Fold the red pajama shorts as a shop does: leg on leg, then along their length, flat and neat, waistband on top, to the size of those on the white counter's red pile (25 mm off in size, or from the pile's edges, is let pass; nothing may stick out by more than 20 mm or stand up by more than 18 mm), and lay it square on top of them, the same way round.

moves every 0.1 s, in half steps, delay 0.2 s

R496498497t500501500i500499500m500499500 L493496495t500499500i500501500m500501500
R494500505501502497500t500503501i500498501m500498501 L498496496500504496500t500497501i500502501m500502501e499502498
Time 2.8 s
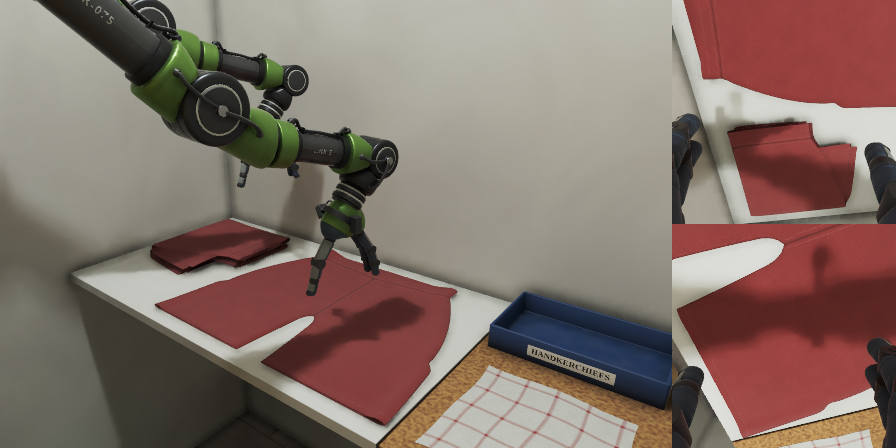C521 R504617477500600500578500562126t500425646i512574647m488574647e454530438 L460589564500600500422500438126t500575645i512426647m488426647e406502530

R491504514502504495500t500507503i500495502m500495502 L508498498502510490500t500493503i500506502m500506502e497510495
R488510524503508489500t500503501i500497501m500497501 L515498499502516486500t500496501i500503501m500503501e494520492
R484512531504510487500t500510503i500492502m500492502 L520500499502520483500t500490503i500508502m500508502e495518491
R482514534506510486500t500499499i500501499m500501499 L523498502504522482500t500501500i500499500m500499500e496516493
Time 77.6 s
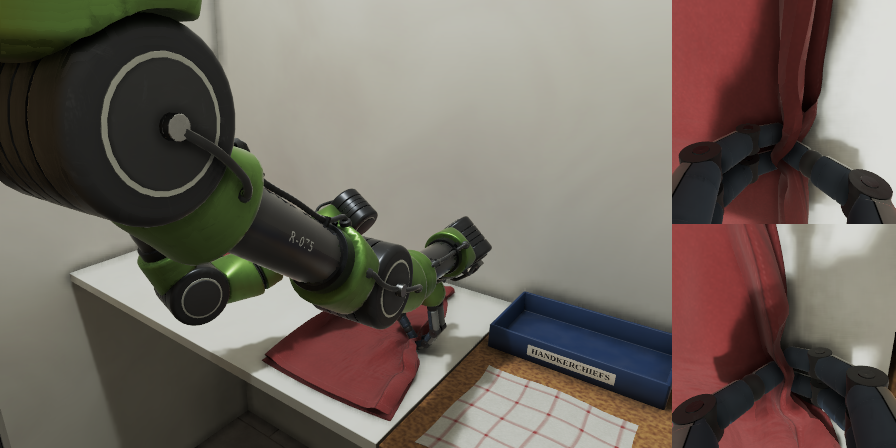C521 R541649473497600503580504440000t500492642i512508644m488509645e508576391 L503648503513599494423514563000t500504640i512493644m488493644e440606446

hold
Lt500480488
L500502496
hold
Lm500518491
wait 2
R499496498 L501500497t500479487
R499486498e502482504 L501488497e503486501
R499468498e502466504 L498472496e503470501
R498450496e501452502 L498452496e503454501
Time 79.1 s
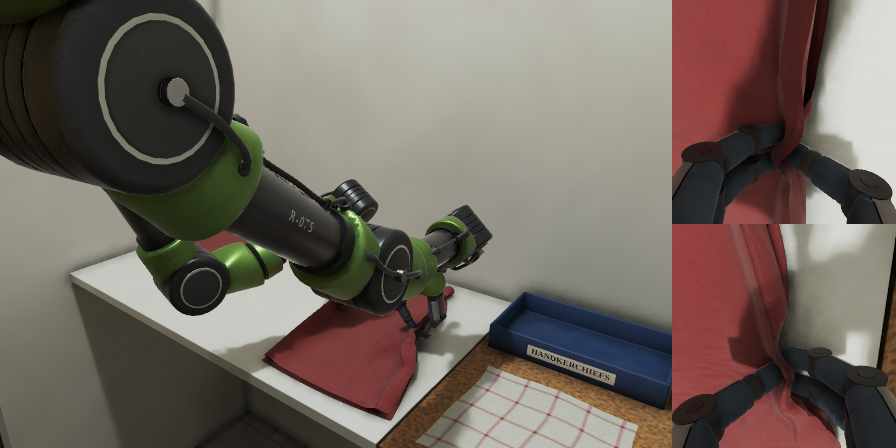C521 R540642473497600503580504440000t500492642i512507644m488508645e508570391 L503642503513599494423514563000t500504641i512494644m488494644e440600446

R499444498e505438504 L501444497e504444503
R499444498e505438504 L499446498e503444501
R499452498e505436506 L499454498e501444502
R498468496e505446506 L499468498e500456500
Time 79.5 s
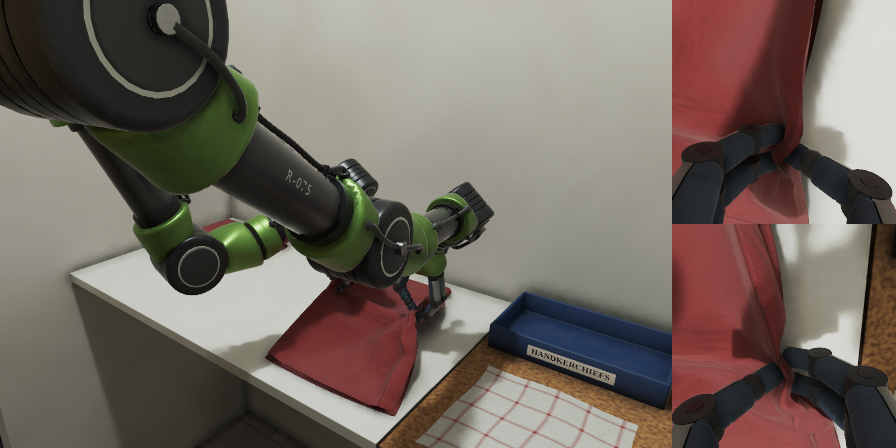C521 R540632473497600503580504440000t500492642i512507644m488508645e507561391 L503632503513599494423514563000t500504641i512493644m488494644e440591446

hold
hold
hold
hold
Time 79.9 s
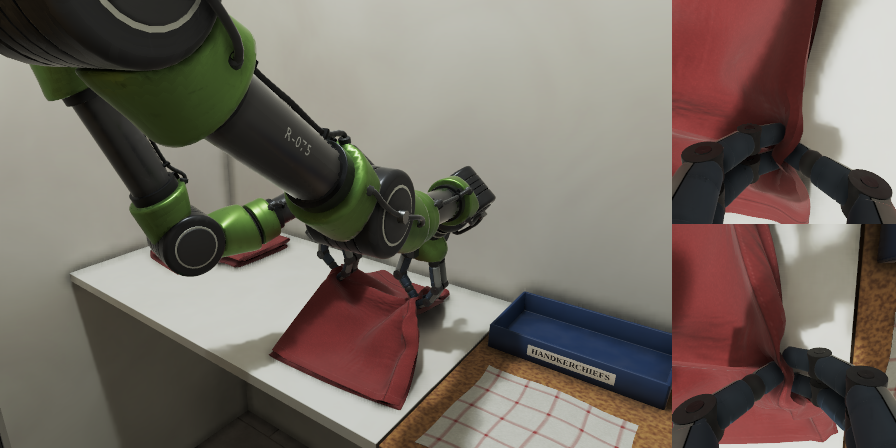C521 R540627473497600503580504440000t500492642i512507644m488508645e508553391 L503627503513599494423514563000t500504641i512493644m488494644e440583446

hold
hold
hold
hold
R501496493 L500498496
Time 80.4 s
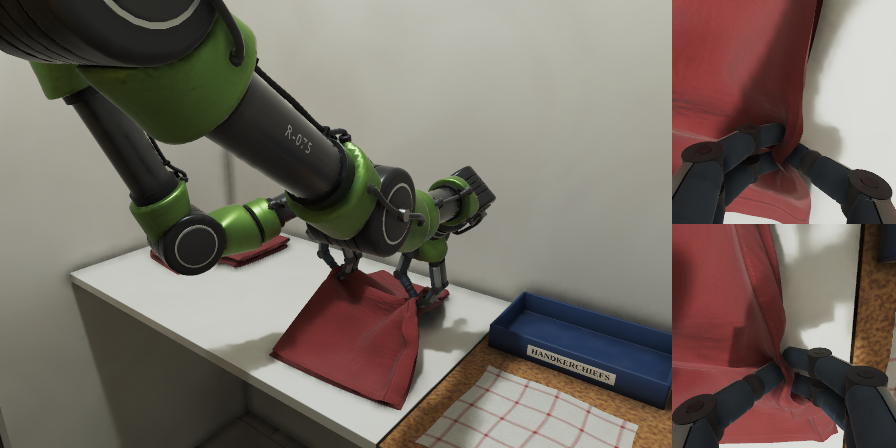C521 R540627473497600503580504440000t500492642i512507644m488508645e508553391 L504626503513599494423514563000t500504641i512493644m488494644e440583446

R503496489500502500500 L505498493 B500501502
R508496485 L510498488500502500500 B500502504
R511496478500504500500 L514498484500504500500 B500503507
R516496474500504500500 L520498478 B500503509
R521498467500506500500 L525498474500506500500 B501504511
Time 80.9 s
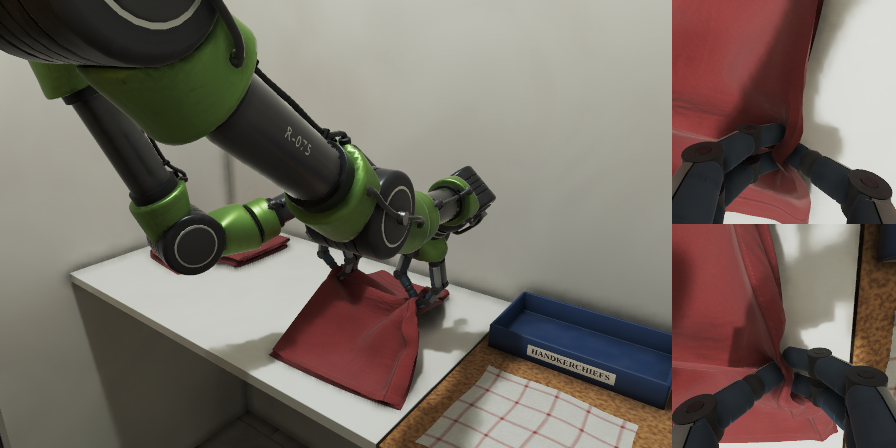C521 R540627473497600503579504439000t500492642i512507644m488508645e507554391 L503626503513599494423513563000t500504641i512493644m488494644e440583446

R525498460500506500500 L533496467500506500500 B501505513
R530498453500506500500 L537498463500508500500 B501506515
R534498449500508500500 L542498460500508500500 B500506517
R536498443500508500500 L545496457499510498500 B501506519
